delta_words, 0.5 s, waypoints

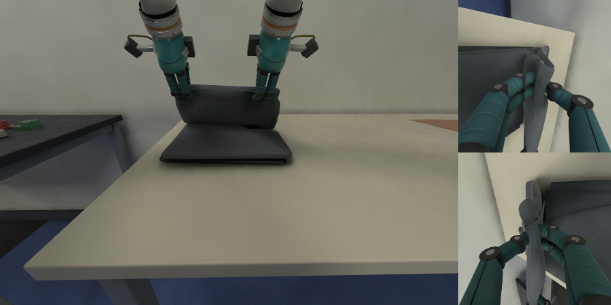R 79 32 424, -2 75 66, 1 66 -75, 3, tips 0 -12 145, 12 8 147, -12 9 146. L -111 33 425, -2 74 67, 0 -67 74, 3, tips 0 16 146, 12 -3 147, -12 -4 146. Base. Head 0 26. Camera 974, 0 44 90, 100 0 0

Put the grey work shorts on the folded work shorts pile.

R right 2 down 47 near 63 tipaway 1 close 3t500528484i500477489m500480490 L right 2 down 47 near 63 tipaway 1 close 3t500469482i500523487m500521488 B500500500
